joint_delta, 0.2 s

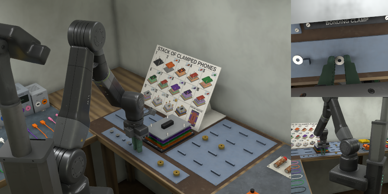R joints 17 39 106 0 34 24, 419 -179 13, 0 0 -100, -66 -75 0, 16. Torso joints 472. Camera -1004 -496 1038, 87 16 -47, 15 -99 -7

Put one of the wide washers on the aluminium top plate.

R501465495500540499485
